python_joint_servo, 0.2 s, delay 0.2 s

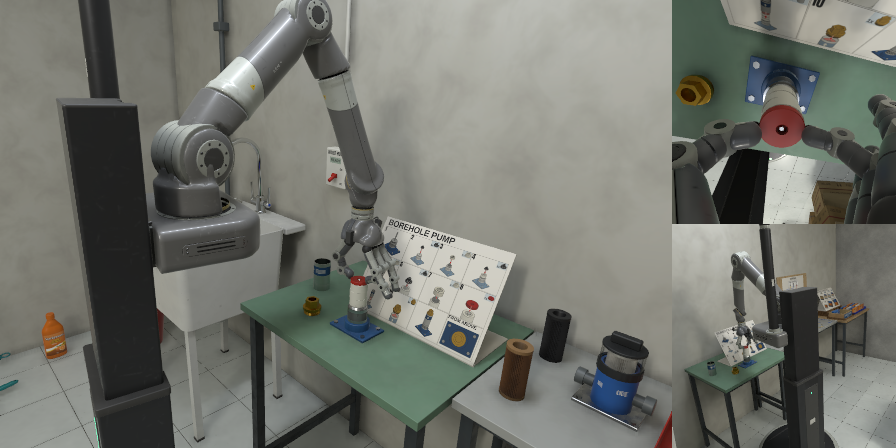R joints -18 41 -12 121 14 23 53, 500 43 153, 0 -3 -100, 36 -93 2, 38, tips 0 -34 158, 30 95 176, 0 28 160, -30 105 172. Torso joints 937. Base. Camera -174 -838 659, 53 79 -30, 84 -55 4
arm.servo_j([-0.308, 0.723, -0.217, 2.111, 0.246, 0.401, 0.921])
arm.gripper.move(0.038)
arm.move_thumb(0.000, -0.034, 0.158)
arm.move_index(0.030, 0.095, 0.176)
arm.move_middle(0.000, 0.028, 0.160)
arm.move_ring(-0.030, 0.105, 0.172)
torso.move(0.937)
base.move(0.000, 0.000, 0.000)

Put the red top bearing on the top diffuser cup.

arm.servo_j([-0.307, 0.725, -0.216, 2.110, 0.247, 0.400, 0.921])
arm.gripper.move(0.099)
arm.move_thumb(0.000, -0.072, 0.179)
arm.move_index(0.030, 0.091, 0.177)
arm.move_middle(0.000, 0.068, 0.180)
arm.move_ring(-0.030, 0.096, 0.176)
